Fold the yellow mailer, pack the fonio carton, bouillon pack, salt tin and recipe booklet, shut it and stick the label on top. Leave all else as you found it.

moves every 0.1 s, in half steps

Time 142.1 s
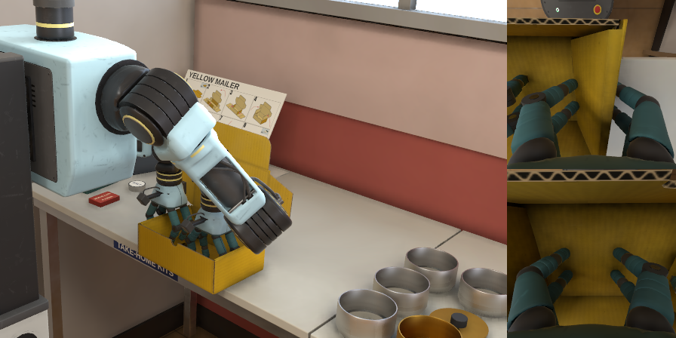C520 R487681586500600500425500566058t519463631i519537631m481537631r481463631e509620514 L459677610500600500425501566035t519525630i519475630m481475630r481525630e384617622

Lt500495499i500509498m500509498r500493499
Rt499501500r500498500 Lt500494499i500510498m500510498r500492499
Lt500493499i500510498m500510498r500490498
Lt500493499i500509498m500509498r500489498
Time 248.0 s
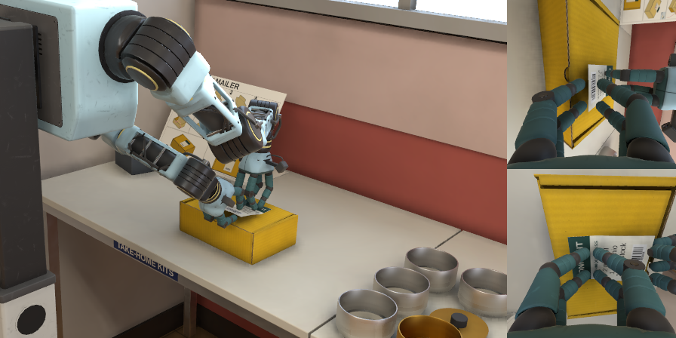C520 R508661628494600493433491427004t519490631i519510631m481510631r481490631e496597559 L495658609533561572542422546014t519515631i519484631m481485631r481515631e416605612

L478494478
L484496484
Rr500488504 L491500495
hold
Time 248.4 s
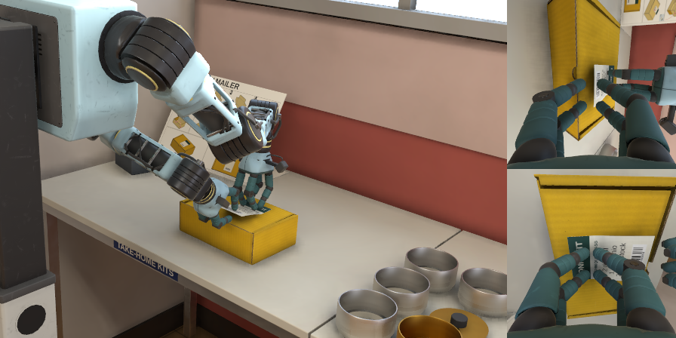C520 R508661628494600493433491427004t519490631i519510631m481510631r481490631e496597559 L492657606533561572542422546014t519515631i519485631m481485631r481515631e416606612

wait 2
Rt500490503r500489504
hold
L503502503
hold
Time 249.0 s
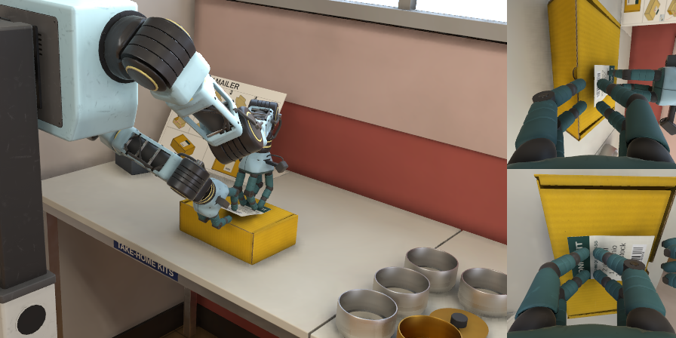C520 R508661628494600493433491427004t519490631i519510631m481510631r481490631e496597559 L492657606533561572542422546014t519515631i519485631m481485631r481515631e416606612

Rt499491503
hold
hold
R499518497500500500500 L484510497497512490500
R499516496503500499500 L468520489496524482500
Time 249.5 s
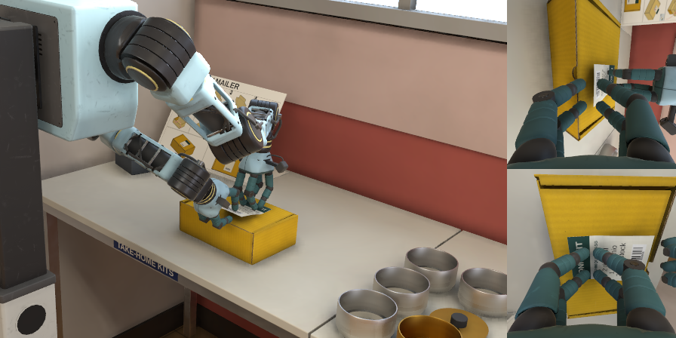C520 R508661628494600493433491427004t519490631i519510631m481510631r481490631e496597559 L492658606533561572542422546014t519515631i519485631m481485631r481515631e415606613

R499516496506500496500 L455534484494532475500
R501514496506500496500 L455542482495532473500
R502512494506500496500r500490504 L470556489496524482500
R504512495506500496500t499492503 L488564498
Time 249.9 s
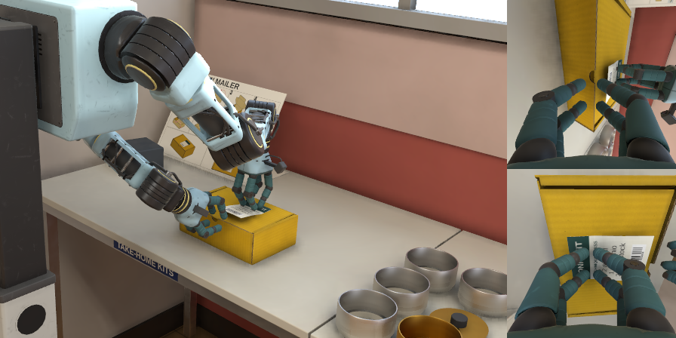C520 R508661628496600496432495426005t519489631i519510631m481510631r481489632e497599555 L486662604552557564538418542014t519515631i519485631m481485631r481515631e405609620

R504510495506500494500 L502564507
R503510492t500493502 L509554510498502499500
R494510481503500497500t500494502r500491503 L507534509
R481512468501500498500r500492502 L504518506
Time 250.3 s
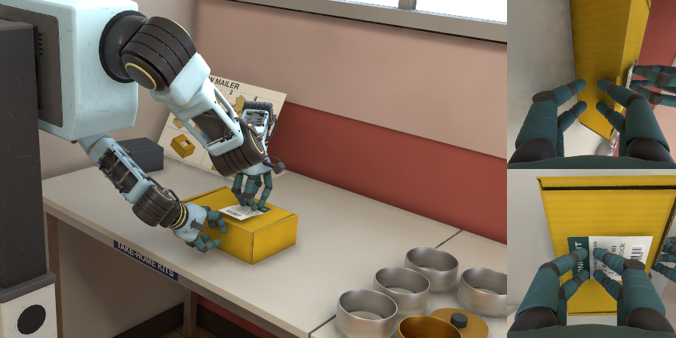C520 R508661628500600500432500426007t518486633i519510631m481510631r481488633e497602552 L487673605556556561538417541014t519515631i519485631m481485631r481515631e405610618

R471512456t500497501
R465514448t500501500r500497500
R464514445t501504499r500503499
R462514446t501506498r500509498
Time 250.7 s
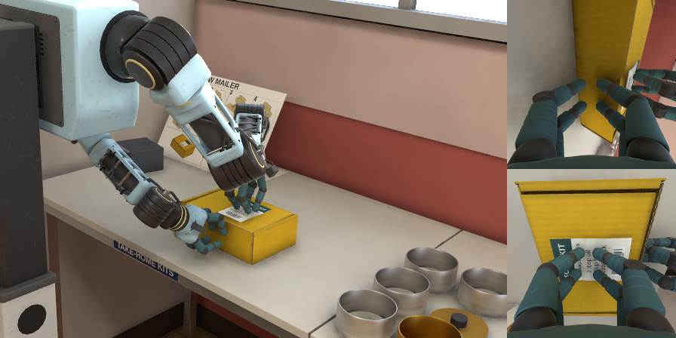C520 R504661622501600502432502426010t518483634i519509631m481510631r481478634e498606544 L487673605556556561538417541013t519514631i519485631m481485631r481515631e405610618

R461514448t500507498r500511498e487526457 Lt499502500
R462514451t500507497r500512497e485524459
R473512461t500503499r500513497
Rr500512497 Lr500501501
